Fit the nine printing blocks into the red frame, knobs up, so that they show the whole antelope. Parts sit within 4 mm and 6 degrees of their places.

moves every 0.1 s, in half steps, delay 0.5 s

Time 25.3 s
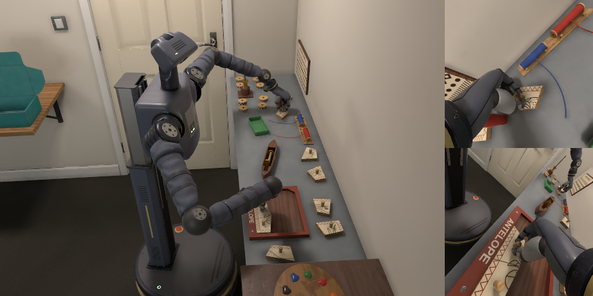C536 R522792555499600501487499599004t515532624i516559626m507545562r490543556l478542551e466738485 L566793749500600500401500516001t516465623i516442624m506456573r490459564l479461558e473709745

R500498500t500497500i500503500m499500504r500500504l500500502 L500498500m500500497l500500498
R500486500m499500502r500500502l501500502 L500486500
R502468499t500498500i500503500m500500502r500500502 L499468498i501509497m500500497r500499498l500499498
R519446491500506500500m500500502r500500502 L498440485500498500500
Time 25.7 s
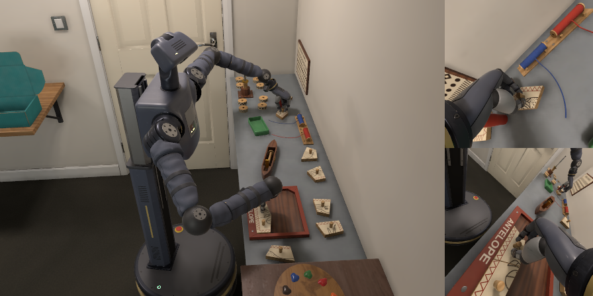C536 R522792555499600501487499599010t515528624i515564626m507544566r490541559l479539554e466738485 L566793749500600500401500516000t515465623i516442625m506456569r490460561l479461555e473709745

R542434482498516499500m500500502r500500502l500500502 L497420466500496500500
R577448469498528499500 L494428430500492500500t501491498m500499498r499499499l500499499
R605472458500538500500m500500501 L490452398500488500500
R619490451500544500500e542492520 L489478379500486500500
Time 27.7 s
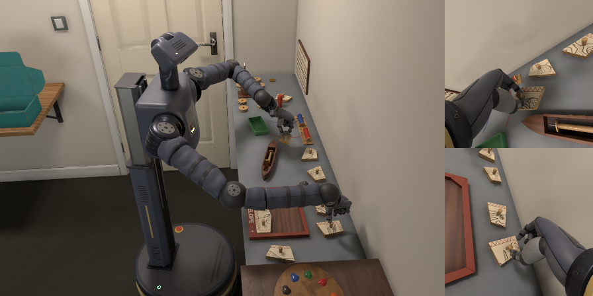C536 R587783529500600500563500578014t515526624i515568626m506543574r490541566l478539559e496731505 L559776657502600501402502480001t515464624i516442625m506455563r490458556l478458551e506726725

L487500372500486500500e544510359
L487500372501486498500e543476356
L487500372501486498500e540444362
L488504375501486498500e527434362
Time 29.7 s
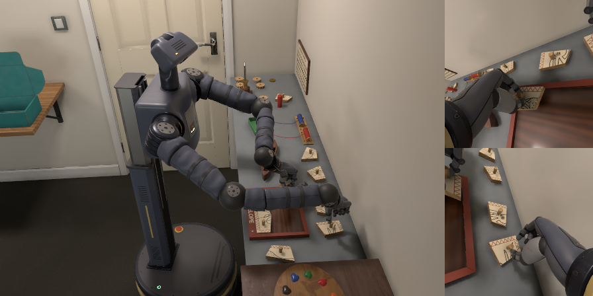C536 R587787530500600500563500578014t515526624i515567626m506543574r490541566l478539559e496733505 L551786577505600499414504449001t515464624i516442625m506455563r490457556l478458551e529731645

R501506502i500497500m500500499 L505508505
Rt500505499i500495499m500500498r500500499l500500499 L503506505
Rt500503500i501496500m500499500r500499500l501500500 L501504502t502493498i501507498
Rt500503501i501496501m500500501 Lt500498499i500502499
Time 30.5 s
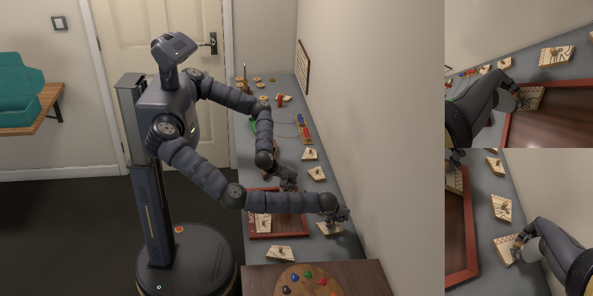C536 R587793530500600500563500578003t515533624i516558625m506543573r490540565l479539559e496735508 L552792578505600498415503448001t516464624i516442625m506455563r490457556l478458551e528734646

Rt501510497i502491497m500500497r500500497l501500497 Lt500503500m500500501r500500501l500500501
Rm500500497r500500497l501501497 Li499498500m500501505r500501502l501502503
R500496500m500500497r500500497 L500498500t500505500i499495500m500501504r500502506l500501503
R500486500m500500497r500500497l500500498 L500486500m500501507r500501504l501502505
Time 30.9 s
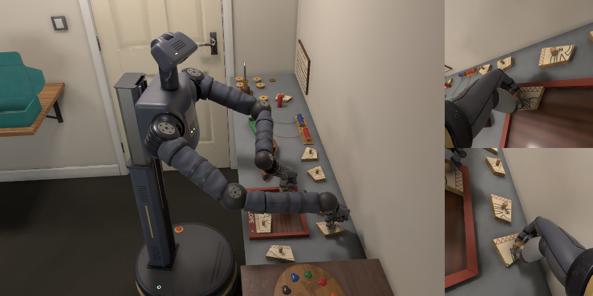C536 R587793530500600500563500578002t515533624i516557625m506543574r490540565l479539559e496735508 L552792578505600498415503448003t515466624i516440625m506455563r490457556l478458551e528734646

R498470499500502500500m500500497r500500497l500500498 L500468500l500500504
R491442502500510500500e483476464 L500442506m500499504r500500502e514462508
R482422504498522499500m500500497r499501498l500501498 L499420518m500500502r500500502l500500502e525430515
R470430504498540499500 L503416549m500500502r500500502e533400546
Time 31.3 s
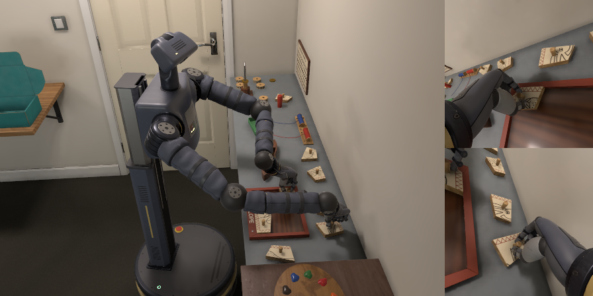C536 R587793530500600500563500578001t515534623i517556625m506544570r490540561l479540555e496735508 L552792578505600498415503448007t515469624i516437625m507456565r490458558l478459553e528734646

R456450509500556500500 L507432583m500500502r500500502e530400574
R451474512501564498500m500501498r500501499l500501499 L509458610499498502500m500500502r500500502l501500501e519424598
R453488514501564498500 L511482621r500500502e507446612
R453498514502564499500 L512496625501498502500e496468615
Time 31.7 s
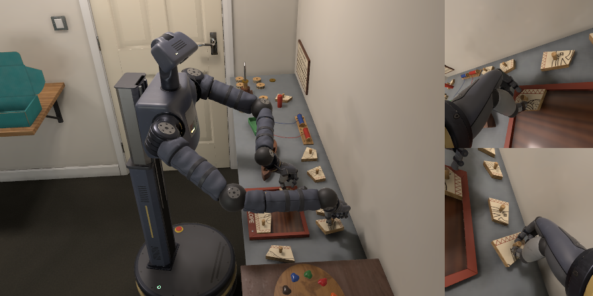C536 R585782530500600499569500573001t515534623i517556625m506544566r490540558l479540552e493731501 L553780580505600498415503448013t515473624i515433625m507456571r490459563l478460557e531726648

R453500512502566499500t502509498r500502499 L512500623501498502500r500501501l500501501e486478621
R452500510501566498500 L512502623e475488622
R452498510501566498500 L512500623e465488621
R454498510501566498500 L512498623501498502500e456490617
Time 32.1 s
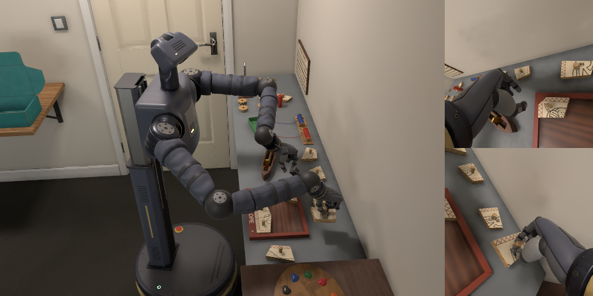C536 R577776531501600498591500542001t515534623i517556625m506544564r490541557l478541551e481728489 L554771597505600498415503448013t515473624i515433625m507456573r490459565l479460559e536709667

R454504510501566498500 L510500623e447492612
R456508509501564498500 L512500623e435496609
R456516509500562500500 L512500623500498500500e426502606
R462528508500552500500 L512500623e418504598
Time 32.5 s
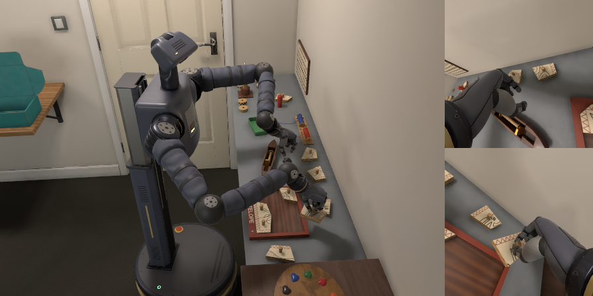C536 R567776533502600498600498496001t516534624i517556625m506545563r490543556l478541551e476729487 L557771624504600498415503447013t515473624i515433625m507457574r490460566l479461560e531705693

R471538507500540500500 L512500623502498501500e414500587
R485538502500522500500 L510500623502498501500e411498577
R494530500 L510500623e409500567
R500516500 L512498623500498500500
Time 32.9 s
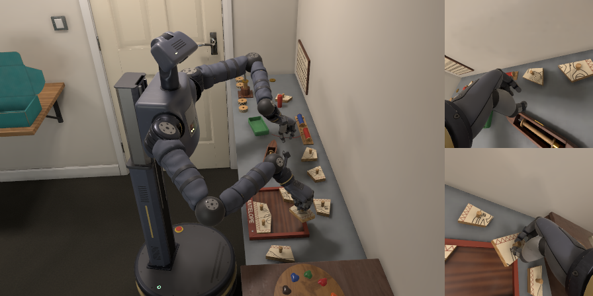C536 R557777535504600498587496451001t516534624i517556625m506545563r490543556l478541551e478734490 L559771650503600499416502446013t515473624i515433625m507457574r490460566l479461560e517704717

R500506500499500502500 L512498623
L512500623500498500500
L511500621502498501500
L511500621
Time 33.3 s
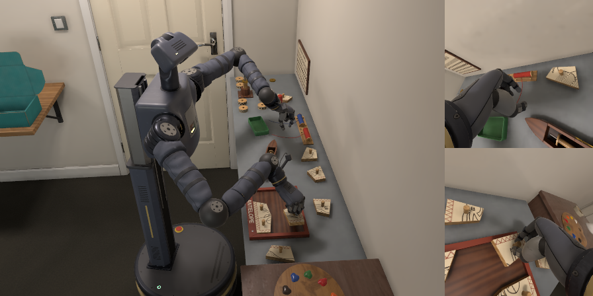C536 R552785536504600497573495432001t516534624i517556625m506545563r490543556l478541551e479739493 L562771680503600499417502445013t515473624i515433625m507457574r490460566l479461560e498704734

L510500623500498500500
L512500623500498500500
L512500623
L512498623502498501500
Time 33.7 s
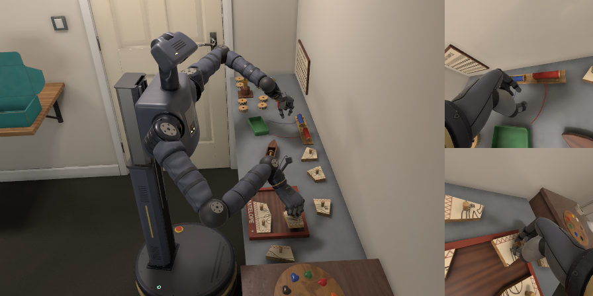C536 R552785536503600497573496432001t516534624i517556625m506545563r490543556l478541551e479739493 L564771703502600499417501444013t515473624i515433625m507457574r490460566l479461560e481705742

L510498623
L511500621
L513500622500498500500
L513500622
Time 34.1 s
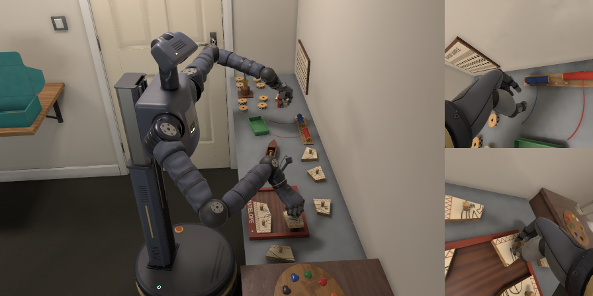C536 R552785536503600497573496432001t516534624i517556625m506545563r490543556l478541551e479739493 L567771733501600499418501443013t515473624i515433625m507457574r490460566l479461560e471706745

L511504621502498501500
L511514619
Re500500500 L511526611e559502483
L508542585
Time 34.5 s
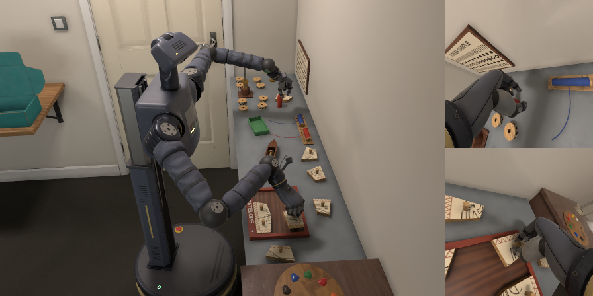C536 R552785536503600497573496432001t516534624i517556625m506545563r490543556l478541551e479739493 L570771759501600499418500442013t515473624i515433625m507457574r490460566l479461560e470706745

L506548553
L500548525502498501500
L500534508
L500516500
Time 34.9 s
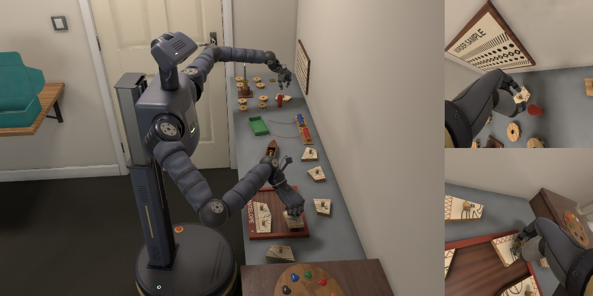C536 R552785536503600497573496432001t516534624i517556625m506545563r490543556l478541551e479739493 L572773781500600499419500442013t515473624i515433625m507457574r490460566l479461560e479706743

hold
hold
hold
R500504500502502501500t502510497i500492497 L498516499
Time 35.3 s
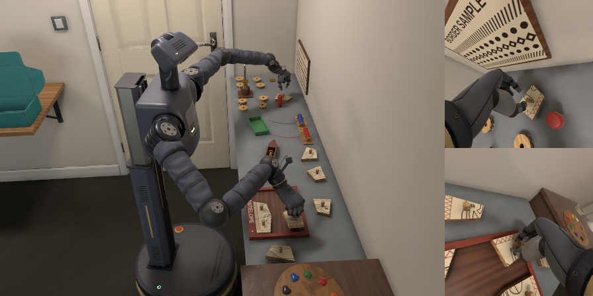C536 R552785536503600497573496432001t516534624i517556625m506545563r490543556l478541551e479739493 L573783791500600500419500441013t515473624i515433625m507457574r490460566l479461560e487709740

R501510498503504503500 L498530501t500499500i500502500
R501516498 L498536501t500497500i500503500l500500499
R502520499 L500534500t500498500i500502500l501500500
R502518499 L501526498t500501500i500499500
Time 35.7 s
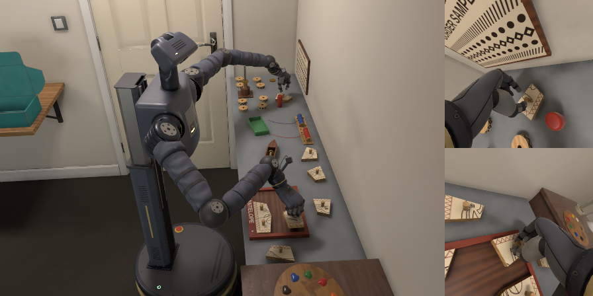C536 R552785536503600497573496432001t516534624i517556625m506545563r490543556l478541551e479739493 L573783791500600500419500441013t515473624i515433625m507457574r490460566l479461560e487709740

R503514497 L500518500t500496499i500504499m500500499r500500499l500500499
R503510497 L500510500t500498500i500502500m500500501r500499500l500499500
R503508497 L500506500t500497501i500503501
R503506497 Lt500498501i500502501r500500501l500500501
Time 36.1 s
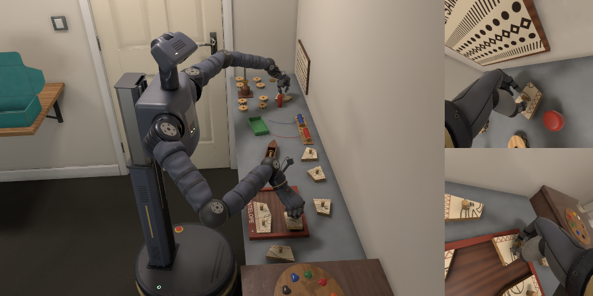C536 R552788536501600498572498430001t517534624i516557625m506545563r490543556l478541551e479741494 L572790791500600500419500441010t515471624i515435625m507457574r490460566l478461559e489712739

R501506498t501507498i501493498 Lt500499500i500501500
Rt500502499i500498499 L498500499t500493498i501507498m500500498r500500499l500500499
R500500500500502500500t500499500i500501500 Lt500495500i501505500m499500500r500500499l501500500
Rt501498500i500502500 Lt499497500r499500500
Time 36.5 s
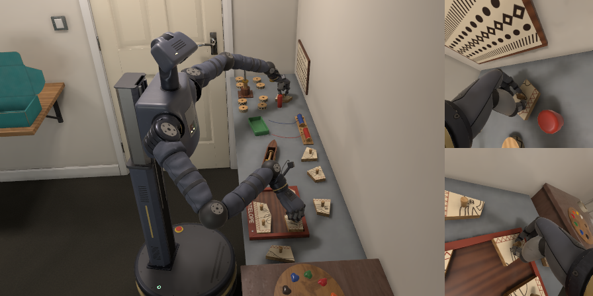C536 R553791535501600498572498430001t516535624i516557625m506545563r490543556l478541551e479741494 L572793791500600500419500441007t515469624i515437625m507457574r490459566l479461559e491714738

Rt501497500i500503500 Lt500501500i500500499
Lt500496498i500504498m500500498r500500499l500500498
Rt500498500 Lt501491496i501508496m501500497r501500497
Rt499499500i499503500m500500502r500498504l500500503 Ll501500497
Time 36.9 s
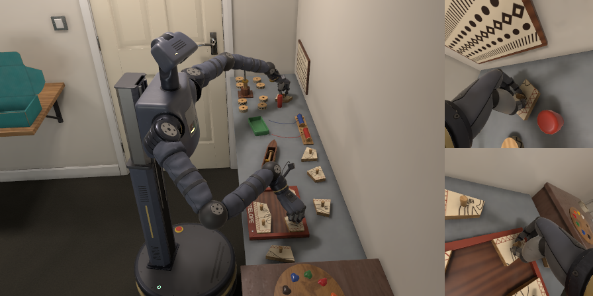C536 R553792535501600498572498430003t516533624i516557625m506545563r490543556l478541551e479742494 L572793791500600500419500441001t515465624i516441625m507457573r490460565l479461559e490714738

R500498500t499496500i499506500m500499507r500499503l500499503 L500496500t501491497i501508497m500500497r500500497l501500497
R500486500i499506500m500499505r500498507l501498506 L500486500t501491498i501508498m500500497r500500497
R499472498500498500500m500497505l500499504 L500468500m500500497l500500498
R496450493500488500500m500499504r500500504l500500503 L500438500m500500497r500500497l500500498
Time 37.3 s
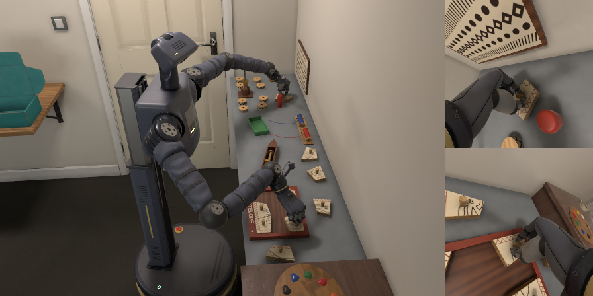C536 R553792535501600498571498430007t517530624i516560625m506545563r490543556l478541551e479742494 L572793791500600500419500441001t515465623i516442624m506456573r490460565l479461558e490714738

R490436483500474500500i500501501r500500502l500500502 L499410496500502500500i501509497m500500497l500500498
R485446471500456500500t499500501r500500502 L500388494
R479470463499442502500m500501502 L499378489t501490497m500500497r500499498l500499498
R477486461499436502500r500500502l500500501 L501376482500502500500
